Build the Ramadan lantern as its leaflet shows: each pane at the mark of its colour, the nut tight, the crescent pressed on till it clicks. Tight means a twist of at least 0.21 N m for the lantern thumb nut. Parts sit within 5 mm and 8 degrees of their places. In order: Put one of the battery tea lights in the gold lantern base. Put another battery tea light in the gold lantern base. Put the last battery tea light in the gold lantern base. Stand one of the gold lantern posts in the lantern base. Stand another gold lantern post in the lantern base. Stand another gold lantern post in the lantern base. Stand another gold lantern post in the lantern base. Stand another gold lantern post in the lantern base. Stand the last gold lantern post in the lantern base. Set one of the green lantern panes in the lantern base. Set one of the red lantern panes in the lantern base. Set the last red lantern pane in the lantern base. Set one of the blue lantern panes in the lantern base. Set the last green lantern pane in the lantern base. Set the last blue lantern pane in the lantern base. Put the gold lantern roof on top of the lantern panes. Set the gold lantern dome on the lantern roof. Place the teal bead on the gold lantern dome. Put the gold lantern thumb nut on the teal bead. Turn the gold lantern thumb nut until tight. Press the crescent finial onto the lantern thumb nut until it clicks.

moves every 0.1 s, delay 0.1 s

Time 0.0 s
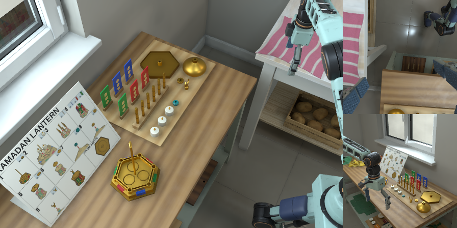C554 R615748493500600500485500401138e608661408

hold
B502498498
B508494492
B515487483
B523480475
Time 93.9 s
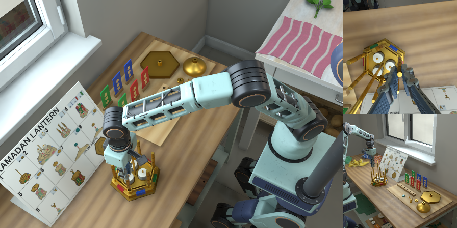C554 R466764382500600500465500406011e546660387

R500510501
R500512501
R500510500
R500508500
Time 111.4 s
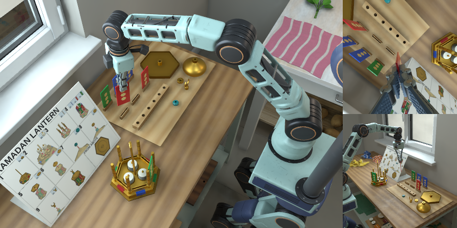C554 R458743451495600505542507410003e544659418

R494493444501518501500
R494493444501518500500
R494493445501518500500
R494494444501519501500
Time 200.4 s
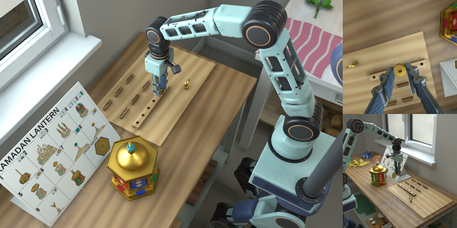C554 R490757461500600500450500413029e560648423

R481481453
R481481452
R481481452
R481481452
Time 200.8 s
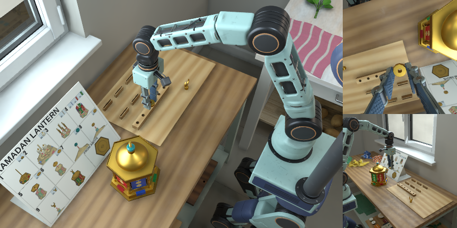C554 R482748440500600500450500414029e560647416

R480480452
R481481453
R481482452
R482486455
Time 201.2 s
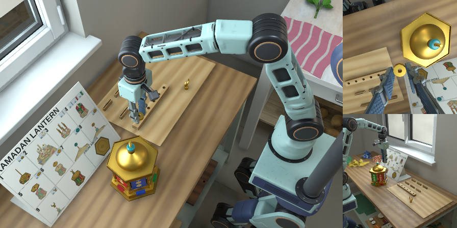C554 R474741422500600500450500414029e558648412

R484490462
R490497475
R494503486
R498504494
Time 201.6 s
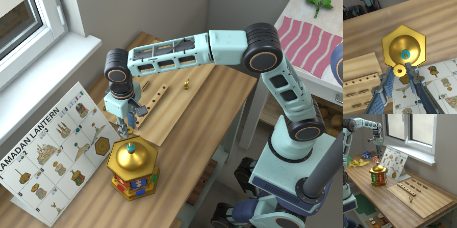C554 R468737405500600500450500414029e554651406

hold
R500500500
hold
R500500500
R502500495
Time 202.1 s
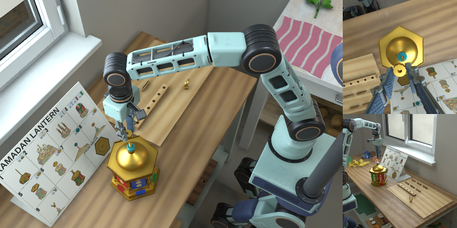C554 R467738404500600500450500414029e553651406

R504501489
R504503488
R503505491
R501505496
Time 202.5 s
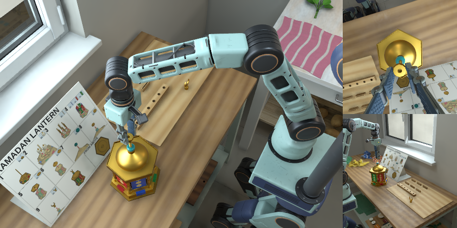C554 R469738401500600500450500414029e554650405

R501504499
R500505500
R500505501
hold
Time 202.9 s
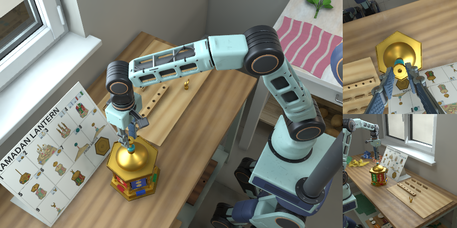C554 R469741400500600500450500413029e554651405

hold
hold
R500506500
R500512500
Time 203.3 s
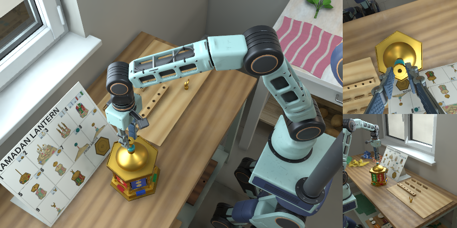C554 R469741400499600500450500413029e554651405

R500512500
R500508500500503500500
R500504500500521500500e499502492
R499501500500540499500
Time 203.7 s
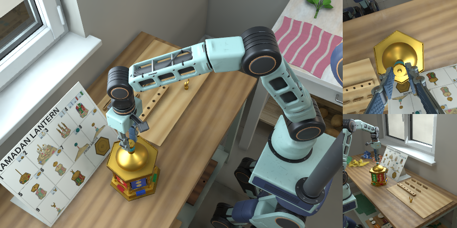C554 R469746400500600500448500414029e553651405

R499501500500548500500
R499501500500550500500
R499501500500550500500
R499500500500550500500
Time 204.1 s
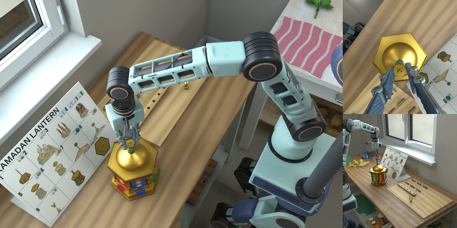C554 R469746400500600500404500473029e553652400

R499500500501550500500
R498500500500551500500
R498500500500550500500
R498500500500551500500
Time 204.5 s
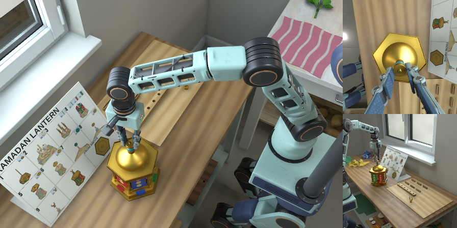C554 R469746400500600500411500545029e553652395

R498500500500550500500
R497500500500547500500
R497500500500530500500
hold
